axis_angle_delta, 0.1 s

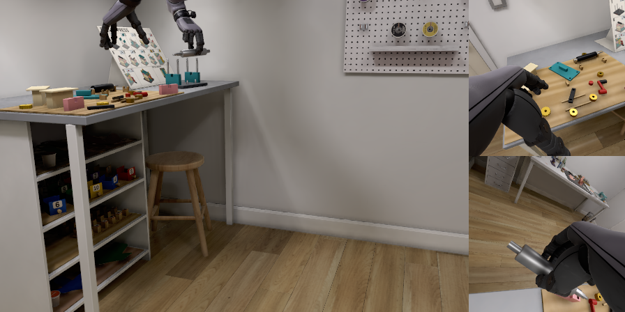R 69 -311 962, -1 -2 -100, -73 69 -1, 23, tips 15 29 124, 22 67 125, 5 67 126, -12 43 56, -28 39 52. L 159 199 1003, -11 -41 -91, -98 21 3, 96, tips 15 12 123, 26 -105 124, 5 -106 125, -16 -106 122, -40 -102 103. Base. Camera -337 1553 998, 13 -96 -24, -99 -13 -1

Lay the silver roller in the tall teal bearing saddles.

right position: 0.0 0.0 0.1; rotation: 0.78 -0.59 -0.21 0.1; gripper: 0.8; thumb: 0.4 3.2 -1.4; index: -0.1 -1.7 -0.6; middle: 0.0 -1.8 -0.7; ring: 0.0 0.0 0.0; little: 0.0 -0.1 0.1
left position: 0.0 0.0 0.0; rotation: 0.84 0.29 -0.45 0.1
base: -0.3 -6.3 4.1
